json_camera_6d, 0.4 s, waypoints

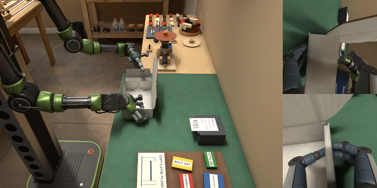R 25 111 1112, 71 55 44, -4 66 -75, 5, tips 0 -10 129, 12 12 130, -12 12 131. L 9 -112 1247, 37 87 -34, -3 -35 -94, 111, tips 0 63 146, 12 -65 147, -12 -67 147. Base. Camera 813, -3 -77 -64
{"right": {"position": [0.025, 0.111, 1.112], "rotation": [0.704, -0.514, -0.490, -0.043, 0.659, -0.751], "gripper": 0.005, "thumb": [0.000, -0.010, 0.129], "index": [0.012, 0.012, 0.130], "middle": [-0.012, 0.012, 0.131]}, "left": {"position": [0.009, -0.112, 1.247], "rotation": [0.929, -0.357, 0.103, -0.032, -0.353, -0.935], "gripper": 0.111, "thumb": [0.000, 0.063, 0.146], "index": [0.012, -0.065, 0.147], "middle": [-0.012, -0.067, 0.147]}, "base": [0.000, 0.000, 0.000]}

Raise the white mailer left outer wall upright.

{"right": {"position": [0.025, 0.116, 1.118], "rotation": [0.671, -0.540, -0.508, -0.035, 0.661, -0.749], "gripper": 0.000, "thumb": [0.000, -0.004, 0.125], "index": [0.012, 0.006, 0.128], "middle": [-0.012, 0.006, 0.127]}, "left": {"position": [0.009, -0.108, 1.221], "rotation": [0.931, -0.322, 0.173, -0.032, -0.543, -0.839], "gripper": 0.095, "thumb": [0.000, 0.056, 0.147], "index": [0.012, -0.060, 0.148], "middle": [-0.012, -0.061, 0.148]}, "base": [0.000, 0.000, 0.000]}
